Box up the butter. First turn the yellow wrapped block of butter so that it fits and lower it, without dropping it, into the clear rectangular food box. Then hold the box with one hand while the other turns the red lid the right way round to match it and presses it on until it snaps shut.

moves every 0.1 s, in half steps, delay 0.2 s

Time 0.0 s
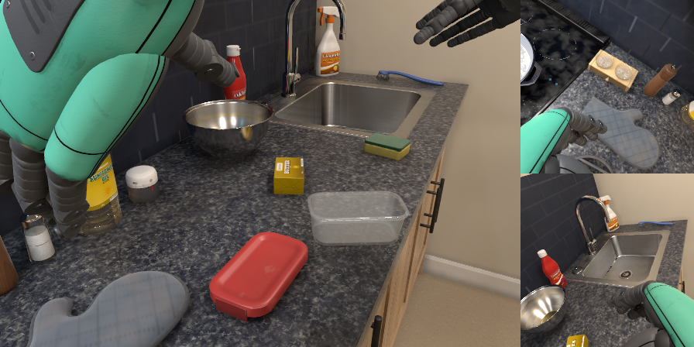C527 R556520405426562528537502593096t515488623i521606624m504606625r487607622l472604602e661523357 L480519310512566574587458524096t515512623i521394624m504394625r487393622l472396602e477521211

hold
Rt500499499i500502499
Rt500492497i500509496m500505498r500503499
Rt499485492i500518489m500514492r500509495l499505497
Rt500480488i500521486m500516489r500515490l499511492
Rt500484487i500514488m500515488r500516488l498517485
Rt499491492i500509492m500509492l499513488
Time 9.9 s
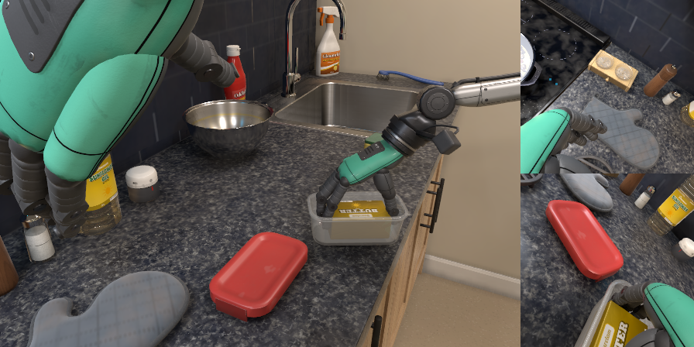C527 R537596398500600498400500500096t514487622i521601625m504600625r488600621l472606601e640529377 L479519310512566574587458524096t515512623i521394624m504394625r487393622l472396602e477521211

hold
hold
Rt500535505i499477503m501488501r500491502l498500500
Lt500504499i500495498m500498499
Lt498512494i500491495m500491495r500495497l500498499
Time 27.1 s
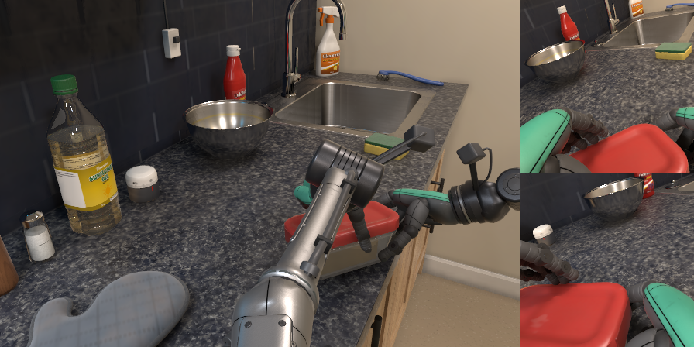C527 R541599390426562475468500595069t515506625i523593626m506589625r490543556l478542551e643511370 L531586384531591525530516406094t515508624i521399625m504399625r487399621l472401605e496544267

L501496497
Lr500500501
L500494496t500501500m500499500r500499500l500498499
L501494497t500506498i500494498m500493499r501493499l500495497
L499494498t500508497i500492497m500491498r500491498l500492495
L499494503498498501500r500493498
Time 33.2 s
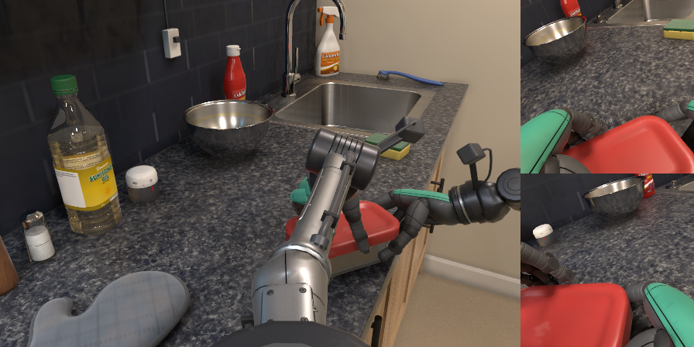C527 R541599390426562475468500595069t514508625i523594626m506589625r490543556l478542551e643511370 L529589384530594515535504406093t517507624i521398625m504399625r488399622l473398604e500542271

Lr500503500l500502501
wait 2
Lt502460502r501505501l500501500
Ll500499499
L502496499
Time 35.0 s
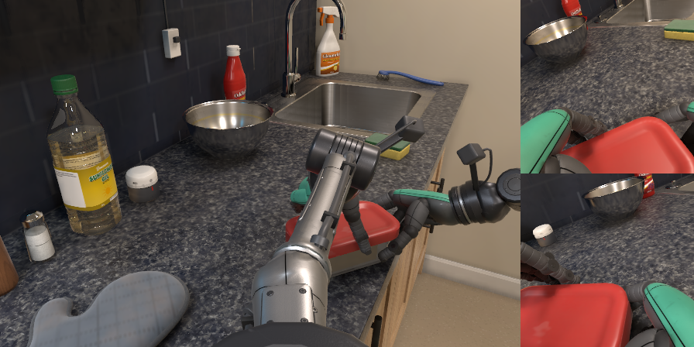C527 R541599390426562475468500595069t515507625i523593626m506589625r490543556l478542551e643511370 L529589384531594515536503407096t516511623i521395624m503395626r487394622l472391599e500543271

L500454496501500502500t499501499i500498499l499500500
L503430484506498504500t501500500i500499499l499500500
R501498502 L506418470509496507500l499500500e469452473
R508498510500506500500 L506412453512494510500
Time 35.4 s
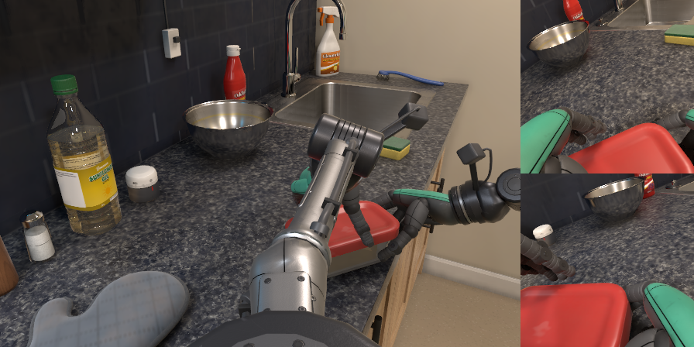C527 R541599390426562475468500595069t515507625i523593626m506589625r490543556l478542551e643511370 L529584384530594516536504407096t515514622i521394624m503392625r487392621l473393601e499541271

R517498521500510500500 L508414443513494512500t499500500i501497499
R524498529500514500500 L510426447511494511500
R527498532500516500500 L508444459507496508500
R525500531500516500500 L503470475i500498499
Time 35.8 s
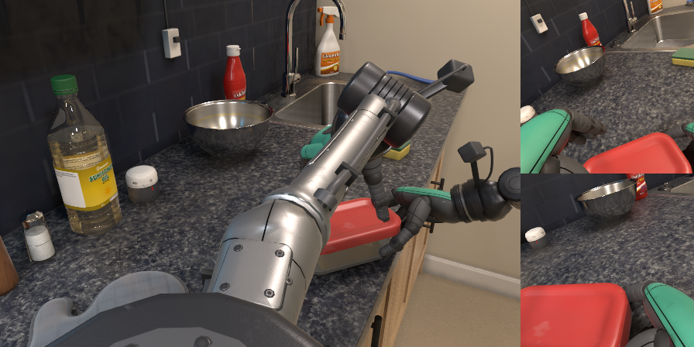C527 R543599393425562478472500596069t515507625i523593626m506589625r490543556l478542551e643510370 L530566375522594526539516409096t516514622i521395624m503392625r487392621l472395602e492531264

R520500524500514500500
R511500513
R504498505
hold
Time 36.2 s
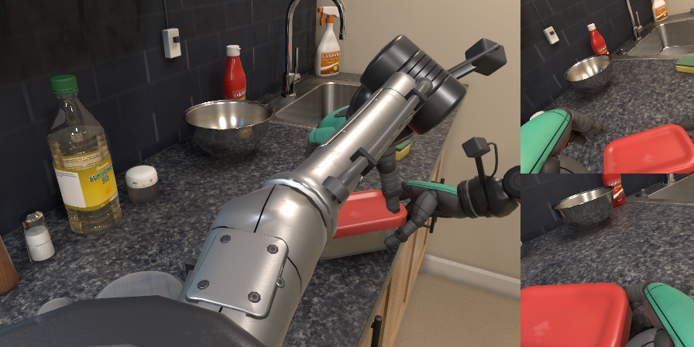C527 R548599399423562486482500598069t515507625i523593626m506589625r490543556l478542551e644508369 L531561370519594528540519410096t515514622i521395625m503392625r487392621l472395602e489528260

L502498499
Rt502510500i500494501m501494499
Rt501503500i500498500m500498500
Rt500499500i500501500m500501500
Rt500499500i500502500m500502500 Ll500499499
Rt500499500i500502500m500502500
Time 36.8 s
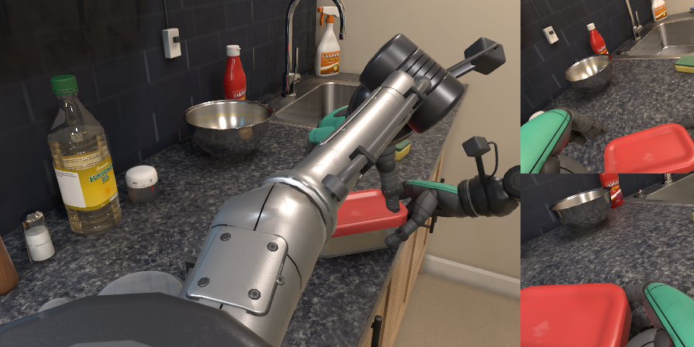C527 R548599399423562486482500598070t515506625i523593626m506589625r490543556l478542551e644508369 L531561371519594528540518410096t515514622i521396625m503392625r487392621l472394601e489528260

Rt500498500i500502500m500503500
Rt500493500i500505500m500506500r500499501l500499501 Ll499497498
Rt500490500i500507500m500508500r500498504
Ri500504500r500499503l501498505
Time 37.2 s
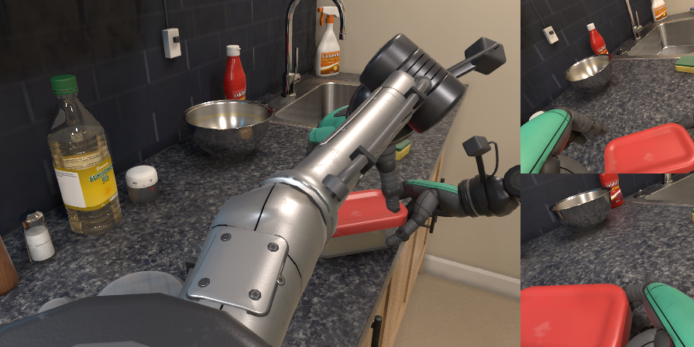C527 R548599399423562486482500598076t515504625i523597626m506592625r490543556l478542551e644508368 L531561370519594528540518410096t515514622i521396625m503392625r487392621l473396603e489528260

Ri500499500r500499507l501499504
Ri500497500r500499505
Rr500499505l500500502
Rr500500502
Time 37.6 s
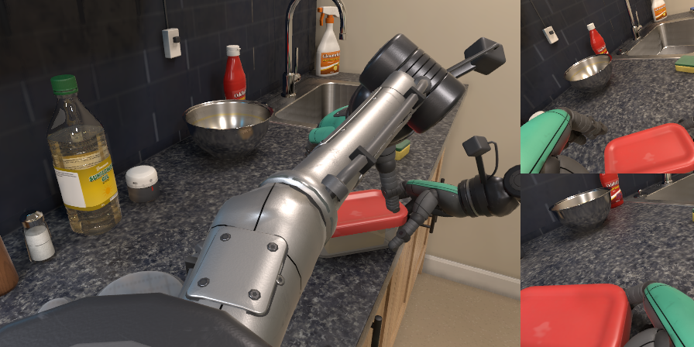C527 R548599399423562486482500598090t515494625i523600626m506599625r490541562l479540555e644508368 L531561370519594528540518410096t515514622i521396625m503392625r487392621l473396602e489528260

Rm501500500r500500502l500500502
hold
Rl500500502
R504498500t500497499i500503500m500503500
R520494503l501500501
R540486508t500498500
R558470517
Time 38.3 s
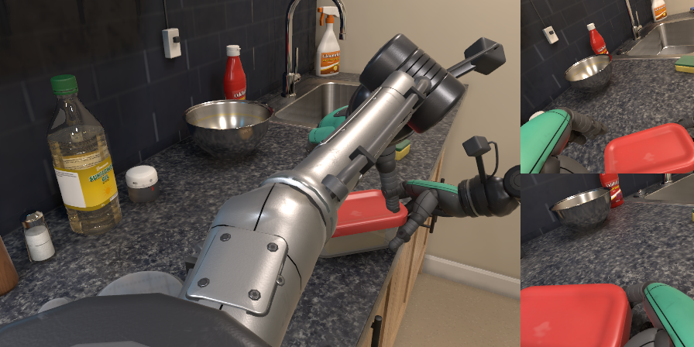C527 R548599399423562486482500598092t515494624i523601625m507600625r490540566l478540559e644508368 L531561370519594528540518410096t515514622i521396625m503392625r487392621l473395602e489528260

R565454525l500499500
R554434531
R539422534
R525426533
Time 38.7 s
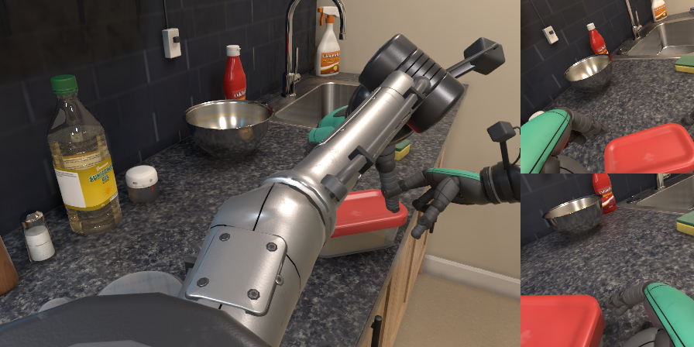C527 R559594402423562486482500598096t515491624i523603625m507602625r490540566l479539559e650502360 L531561371519594528540518410096t515514622i521395625m503392625r487392621l473395602e489528260

R519442527e537506456
R511466517
L500500500
hold
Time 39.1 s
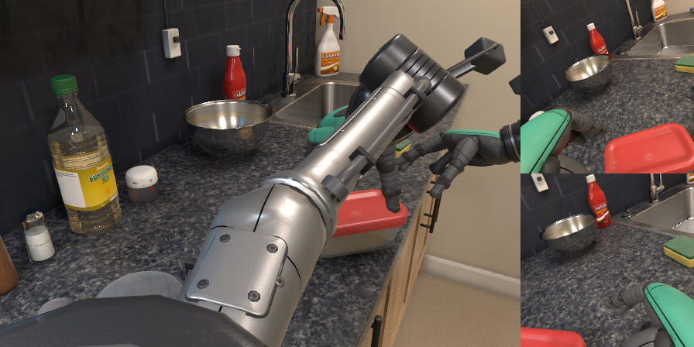C527 R565579409423562486483500598096t515492624i523603625m507602625r490540566l479539559e659501348 L531561370519594528540518410096t515514622i521395625m503392625r487392621l472395602e489528260

hold
hold
hold
hold
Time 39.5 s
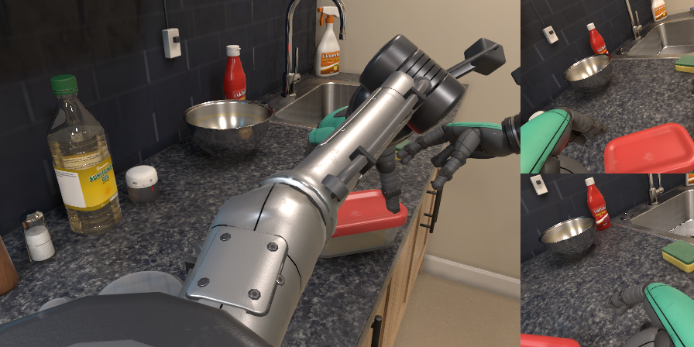C527 R566578410423562486482500598096t515492624i523603625m507602625r490540566l479539559e659500347 L531561370519594528540518410096t515514622i521395624m503392625r487392621l472395602e489528260

R499500498
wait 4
Ll500499499
hold
hold
Ll499497498
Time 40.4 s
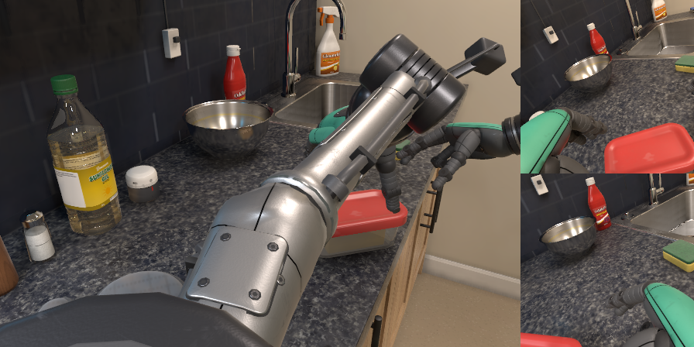C527 R566578409423562486482500598096t515492624i523603625m507602625r490540566l479539559e659500347 L531561370519594528540518410096t515515622i521395624m503392625r487392621l472395602e489528260

hold
hold
hold
hold
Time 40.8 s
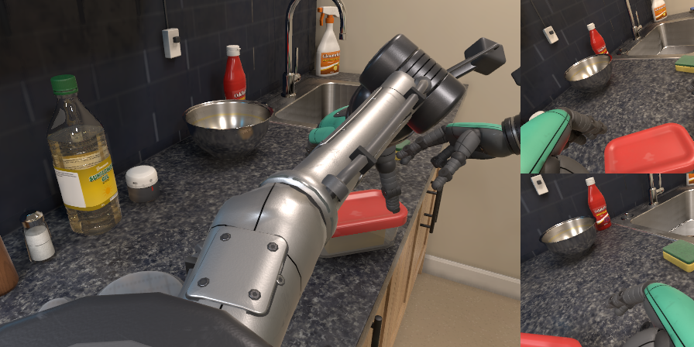C527 R566578409423562486482500598096t515492624i523603625m507602625r490540566l479539559e659500347 L531561370519594528540518410096t515514622i521395624m503392625r487392621l473396602e489528260

hold
hold
hold
hold
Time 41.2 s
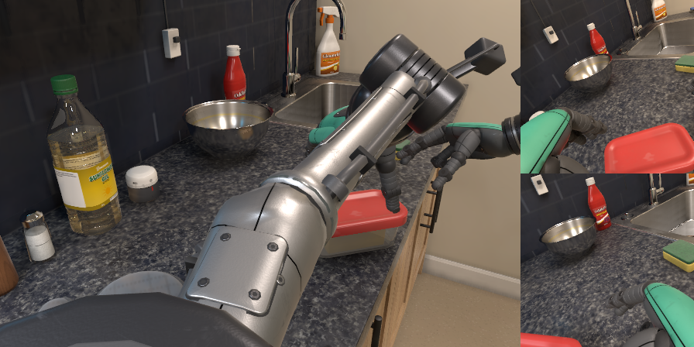C527 R566578409423562486482500598096t515492624i523603625m507602625r490540566l479539559e659500347 L531561370519594528540518410096t515514622i521394624m503392625r487392621l473395602e489528260

hold
hold
hold
hold
hold
hold
hold
hold
hold
hold
hold
hold
hold
Ll499499499
hold
hold
Ll499497498
hold
hold
hold
hold
hold
hold
hold
hold
hold
hold
hold
hold
hold
hold
hold
hold
hold
hold
hold
hold
Ll500498499
hold
Ll500499499
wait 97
done
